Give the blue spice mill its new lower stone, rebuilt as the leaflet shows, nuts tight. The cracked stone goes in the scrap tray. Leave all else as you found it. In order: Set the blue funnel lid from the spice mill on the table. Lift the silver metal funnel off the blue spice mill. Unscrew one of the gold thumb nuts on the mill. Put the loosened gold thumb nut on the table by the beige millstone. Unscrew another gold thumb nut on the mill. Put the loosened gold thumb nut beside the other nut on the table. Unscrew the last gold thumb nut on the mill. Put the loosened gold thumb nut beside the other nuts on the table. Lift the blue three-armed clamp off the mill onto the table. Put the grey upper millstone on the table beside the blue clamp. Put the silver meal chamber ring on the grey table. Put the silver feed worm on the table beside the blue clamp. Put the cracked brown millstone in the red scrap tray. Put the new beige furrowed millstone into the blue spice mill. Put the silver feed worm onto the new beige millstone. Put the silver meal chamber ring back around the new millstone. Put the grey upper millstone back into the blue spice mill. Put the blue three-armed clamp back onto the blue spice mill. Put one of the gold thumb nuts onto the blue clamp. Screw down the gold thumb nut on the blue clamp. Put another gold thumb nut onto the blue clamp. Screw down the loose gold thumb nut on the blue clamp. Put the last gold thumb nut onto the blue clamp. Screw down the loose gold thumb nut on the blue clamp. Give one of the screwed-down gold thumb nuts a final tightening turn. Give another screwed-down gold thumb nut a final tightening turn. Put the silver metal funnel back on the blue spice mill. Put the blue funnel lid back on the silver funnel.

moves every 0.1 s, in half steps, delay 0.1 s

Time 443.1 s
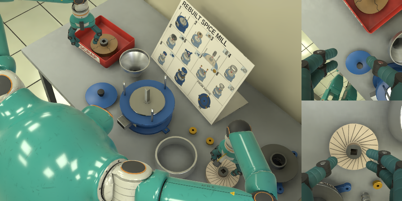C555 R565819409500600500430500572048t500467645i512532646m488532646e565735339 L439789526500600500600500508049t500534645i512468647m488468646e369713504

R497542506500510500500
R499536504500506500500e504512511
R498530500
R500522500
hold
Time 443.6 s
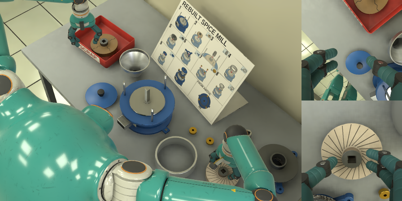C555 R565829411500600500436500577048t500467645i512532646m488532646e566740342 L439789526500600500600500508049t500534645i512468647m488468646e369713504

hold
R500500500
hold
Rt500504500i500497500m500496500
Ri500496500m500495500
Rt500504500
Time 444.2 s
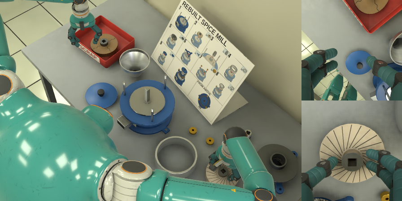C555 R565831410500600500436500577046t500468645i512531646m488531647e566741342 L439789526500600500600500508049t500534645i512468647m488468646e369713504

Rt500504500i500496500m500495500
Rt500504500i500496500m500495500
Rt500504500i500496500m500495500
Rt500504500i500496500m500495500
Rt500504500i500496500m500495500
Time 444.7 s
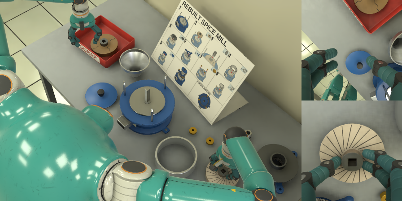C555 R565831410500600500436500577033t500474645i512525646m488524647e566741342 L439789526500600500600500508049t500534645i512468647m488468646e369713504

Rt500499500i500496500m500501500
Ri500496501m500501500
Ri500496501
Rt500512497i500493498m500490498
Rt500522492i500486494m500483494
Rt500516495i500490496m500487496
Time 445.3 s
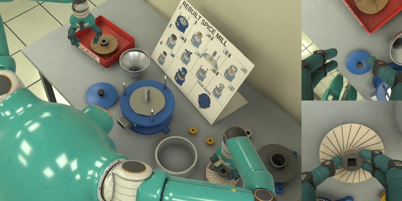C555 R565831410500600500436500577029t500476645i512521647m488522647e566741342 L439789526500600500600500508049t500534645i512468647m488468646e369713504

R500498500t500517494i500488496m500486496
R500486500t500520493i500486495m500484495
R500472502t500521492i500485495m500482494
R494446511t500524490i500482493m500479492
R482424517t500527488i500480492m500477491
R465418536500498500500t500529486i500478491m500475490
